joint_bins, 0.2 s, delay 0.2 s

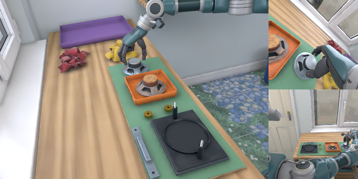R joints 75 55 -71 45 92 -54 -23, 680 -489 60, 0 0 -100, 99 13 0, 68, tips 15 5 125, 23 88 125, 6 89 125, -10 41 66, -21 39 59. Torso joints 536. Camera 778 348 521, -8 -80 -59, -98 16 -8

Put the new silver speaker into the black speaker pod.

128 128 128 128 128 128 128 174 128 130 128 128 125 128 128 125 128 128 128 128 128 128 128 128
